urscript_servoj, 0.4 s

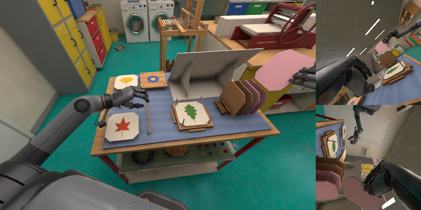R joints 23 55 4 70 -44 78 45, 613 -349 259, 80 51 -32, -36 84 41, 0, tips 17 41 123, 24 55 125, 6 54 125, -13 53 120. L joints -23 48 14 139 102 -36 -44, 461 198 121, 48 -54 -70, -46 52 -72, 21, tips 17 -28 124, 25 -65 124, 6 -65 125, -14 -66 121. Torso joints 566. Base. Head 17 48. Camera 126 24 519, 64 20 -74, 30 -95 0
servoj([0.3994, 0.9617, 0.0751, 1.2283, -0.7652, 1.3574, 0.7912]) # right
rq_move(255) # right
set_thumb([0.017, 0.041, 0.123]) # right
set_index([0.024, 0.055, 0.125]) # right
set_middle([0.006, 0.054, 0.125]) # right
set_ring([-0.013, 0.053, 0.120]) # right
servoj([-0.4081, 0.8442, 0.2359, 2.4295, 1.7727, -0.6250, -0.7734]) # left
rq_move(200) # left
set_thumb([0.017, -0.028, 0.124]) # left
set_index([0.025, -0.065, 0.124]) # left
set_middle([0.006, -0.065, 0.125]) # left
set_ring([-0.014, -0.066, 0.121]) # left
set_torso([0.566])
set_base([0.000, 0.000, 0.0000])
set_head([0.3036, 0.8392])

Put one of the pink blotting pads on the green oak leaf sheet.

servoj([0.2989, 0.8504, 0.1147, 1.3753, -0.6730, 1.2211, 0.9651]) # right
set_thumb([0.022, 0.074, 0.104]) # right
set_index([0.022, 0.032, 0.113]) # right
set_middle([0.006, 0.042, 0.118]) # right
set_ring([-0.012, 0.049, 0.118]) # right
servoj([-0.6408, 0.7455, 0.5968, 2.4469, 2.0136, -0.9365, -0.9162]) # left
rq_move(199) # left
set_thumb([0.017, -0.028, 0.123]) # left
set_base([0.000, 0.000, -0.0001])
